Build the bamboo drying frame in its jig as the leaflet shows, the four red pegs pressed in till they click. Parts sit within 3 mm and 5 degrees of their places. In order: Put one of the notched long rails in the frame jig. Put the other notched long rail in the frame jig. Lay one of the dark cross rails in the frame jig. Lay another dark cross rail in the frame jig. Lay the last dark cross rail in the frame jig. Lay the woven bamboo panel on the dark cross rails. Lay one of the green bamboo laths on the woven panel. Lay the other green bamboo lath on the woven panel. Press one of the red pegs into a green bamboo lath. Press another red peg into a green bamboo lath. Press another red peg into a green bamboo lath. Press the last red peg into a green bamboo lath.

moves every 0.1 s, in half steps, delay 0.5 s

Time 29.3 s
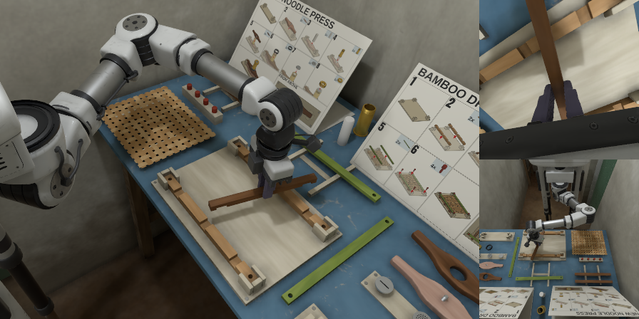C545 R521669386499600502541502409017e448609442

R502512494
R501504498
hold
hold
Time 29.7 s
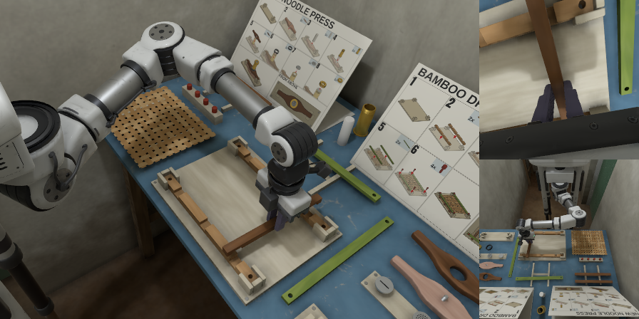C545 R526674369499600502560502420017e463609435

R498500499
R498504499498500499500
R498508499
R498512499
R498512499
R500512500
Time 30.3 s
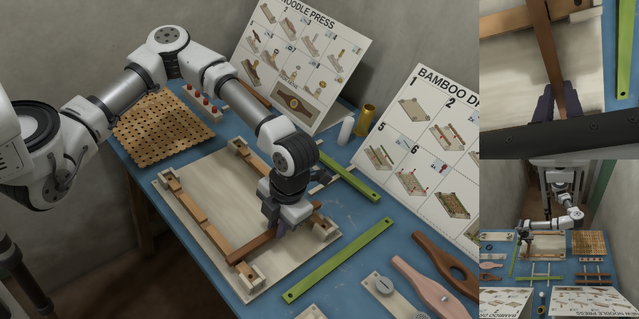C545 R526676368499600502562502421017e465610433

R500512500
R500512500
R500512500
R500510500
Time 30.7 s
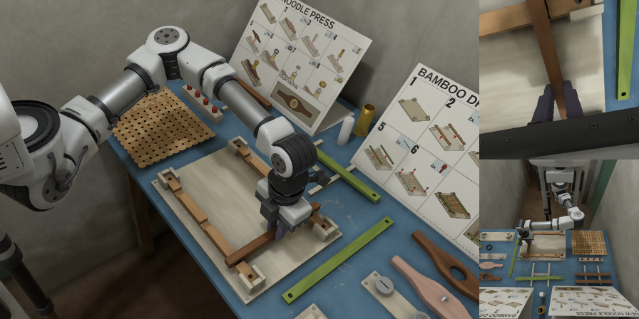C545 R526677368500600501562501421017e465611434

R500508500
hold
hold
hold
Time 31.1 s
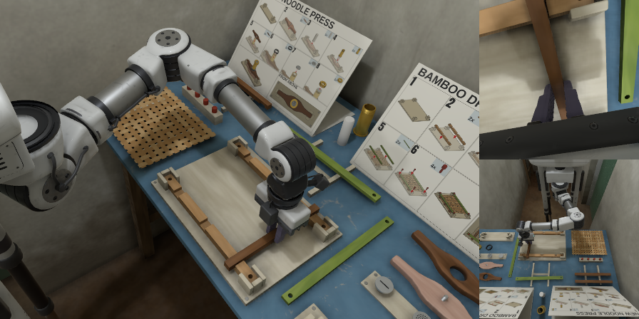C545 R526680368500600501562501421017e465612434

hold
R500502500500500500517
hold
hold
R500500500
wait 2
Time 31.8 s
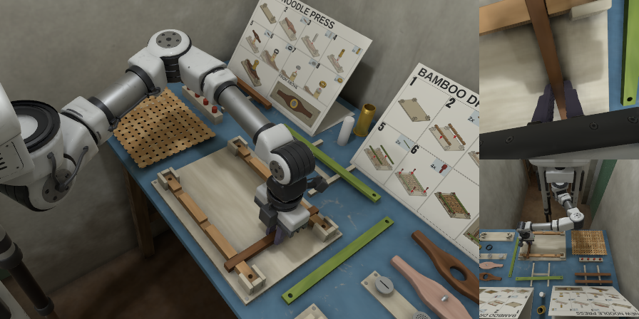C545 R526681368500600501562501421017e465613434

hold
hold
R500492500
R499482502
R499468509500502500500
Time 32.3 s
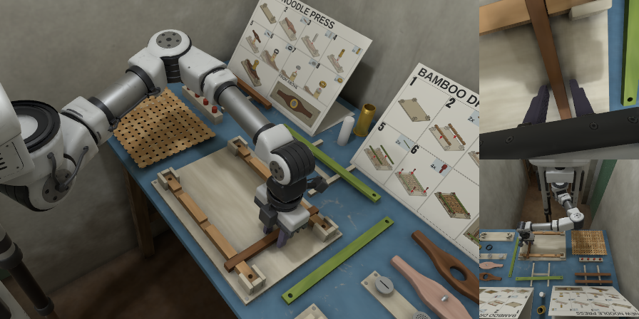C545 R526682368500600501562501421034e466613434

R496456517500506500500
R492448538500516500500
R489450562500522500500
R484464585500530500500
R481476600500534500500
R479490610500536500500
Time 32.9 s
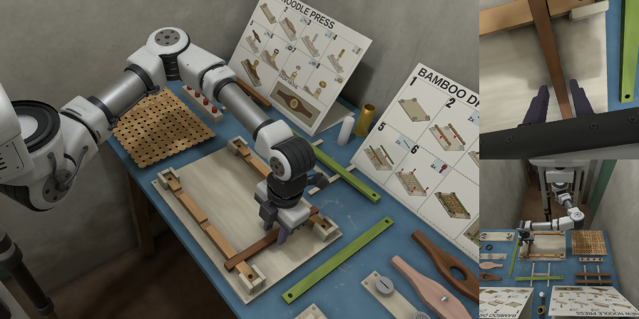C545 R526678368500600501561501421034e465611434

R480496613502538501500
R480500613502538501500
R480500613500538500500
R477500614500536500500
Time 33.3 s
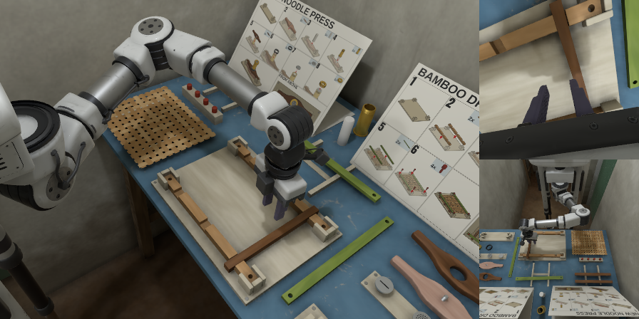C545 R524669379500600501549501413034e455608439

R477500614500536500500
R478500612502538501500
R480500613502538501500
R480500613500538500500
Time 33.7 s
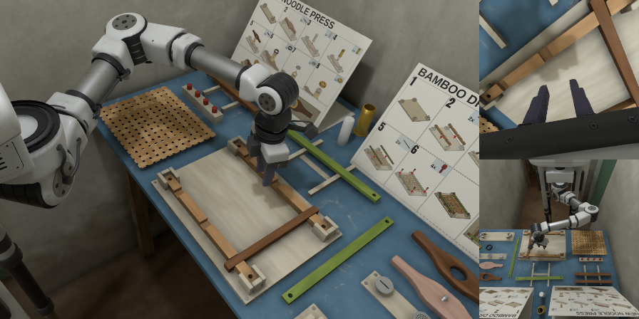C545 R519667402499600501525501403034e440610446

R480500613500538500500
R480500613500538500500
R480500613503536499500
R478500612503536499500
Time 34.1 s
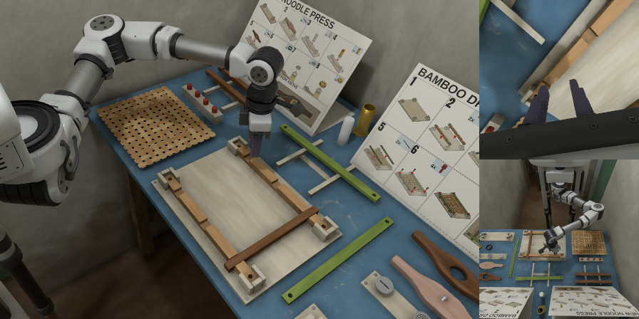C545 R515667422499600500503500400034e427614449

R478500612502538501500
R480500613500538500500
R480502613500538500500
R480504613502538501500
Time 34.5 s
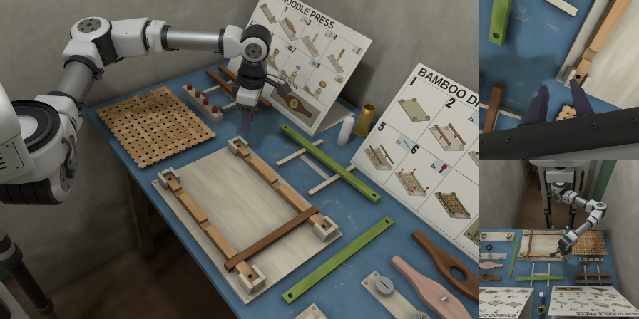C545 R511667445499600500477500403034e420616450

R480508609503538499500
R483516601503534499500
R484522587501530498500
R489520565500524500500
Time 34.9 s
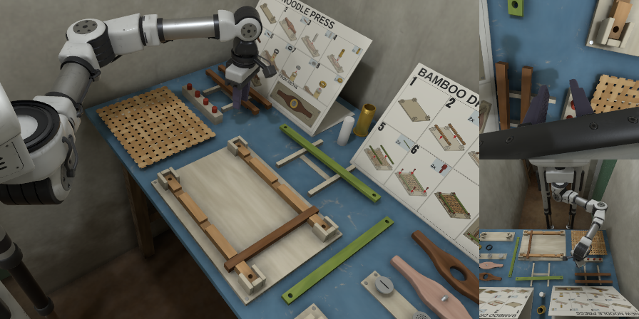C545 R506667470499600500450500414034e418618450

R495516542502516501500
R500510519
hold
R500500500
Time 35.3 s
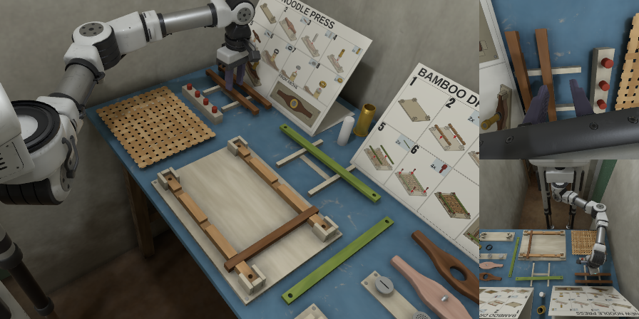C545 R501669492499600500430499429034e421619450

hold
hold
R500504500
R502512501
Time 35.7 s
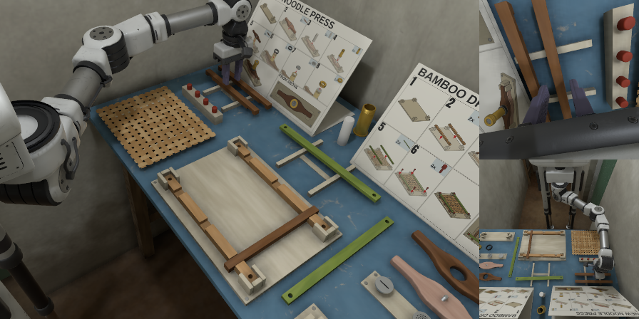C545 R499672502498600501421499438034e426621450

R502522501
R502530501500502500500
R500534500
R500534500
R500526500
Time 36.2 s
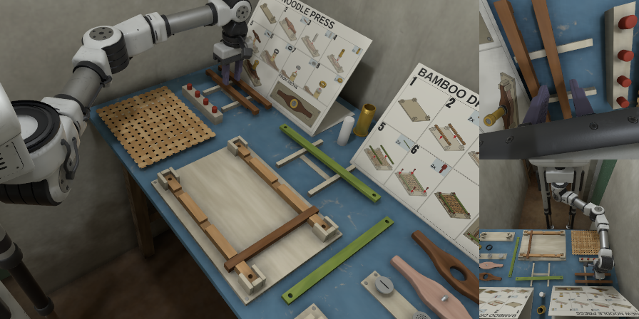C545 R499672502498600501421499438034e426621450

R500516500
hold
R500502500
hold
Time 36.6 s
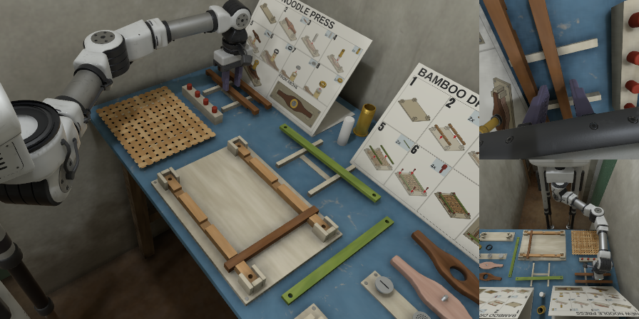C545 R499678502498600501421499439034e426624450

R500500500500500500466
hold
hold
hold
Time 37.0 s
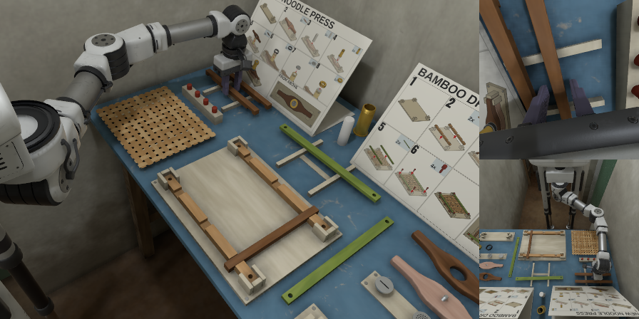C545 R500681502498600501421499439034e425625450

hold
hold
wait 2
R500492500
R500484500
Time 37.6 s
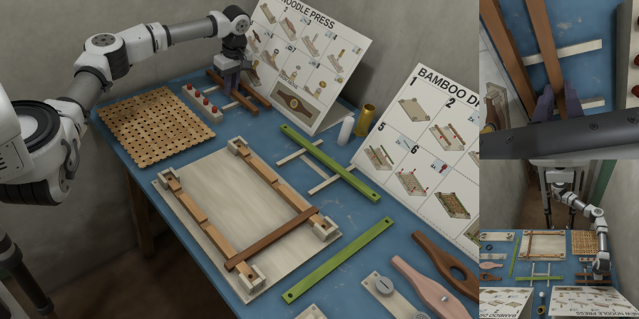C545 R499681502498600501421499439017e425625450

R500468496500498500500
R501456487500494500500
R502450468500486500500
R502452449500478500500
R505462429500470500500e468486501
R506476416500464500500e470494502
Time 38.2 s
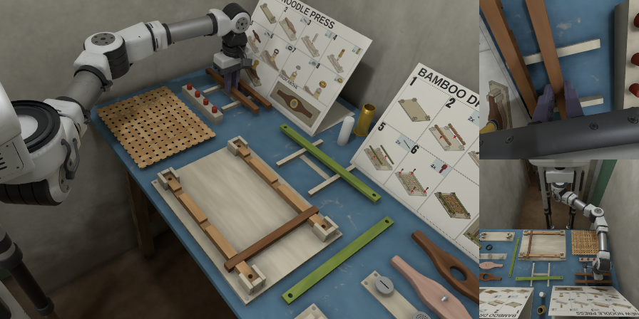C545 R499679502498600501421499439017e425625450

R508490406498462499500
R508496403498462499500
R507498400497462501500
R507500400497462501500
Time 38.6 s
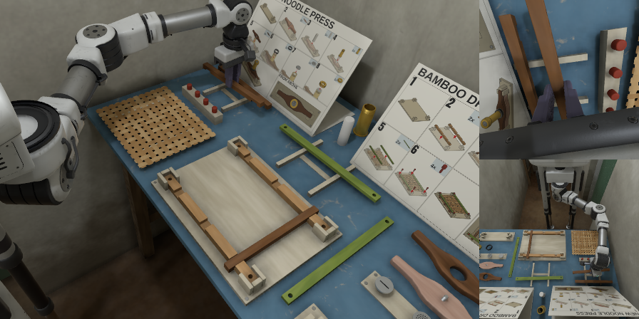C545 R500670495499600502429500430017e422620450

R509500401498462499500
R509500401500460500500
R507500400500460500500
R507500400500462500500
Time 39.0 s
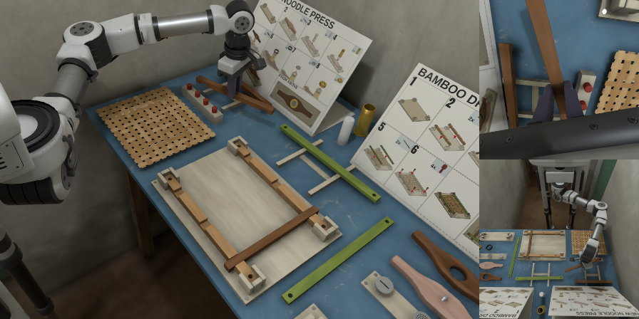C545 R502668476499600502449501414017e416619450

R509500401498462499500
R509500401497462501500
R509500401497460501500e524496499
R508500403500460500500
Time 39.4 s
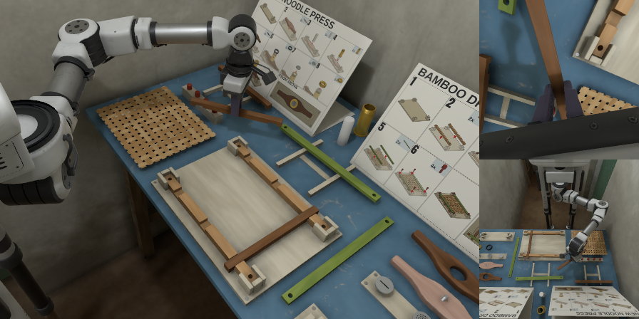C545 R504668456499600501475501403017e414618450

R506500402500462500500
R507500400500462500500
R509502401498460499500
R508502403498460499500
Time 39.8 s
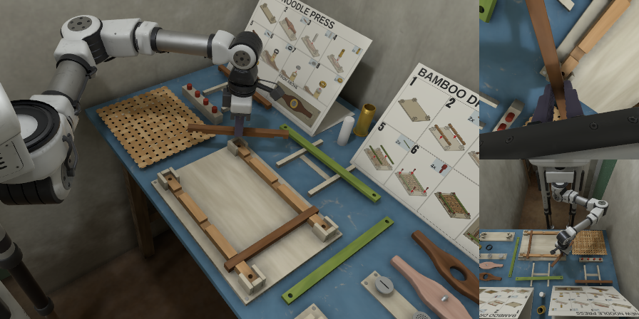C545 R505668436499600501501501400017e416615450

R507508404498462499500
R507516407500464500500
R507526423499468502500
R506530439500474500500e543508492
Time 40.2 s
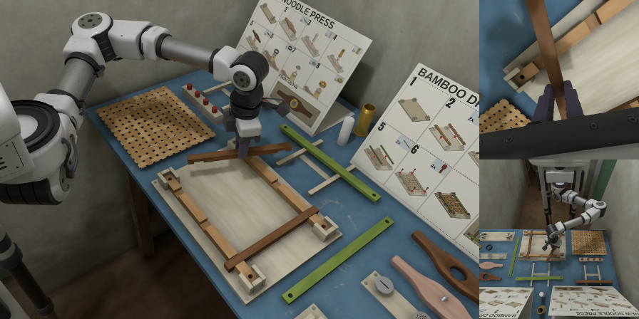C545 R507668416499600501528502404017e422613449

R503528462498482499500
R502520478498490499500
R500510493
hold
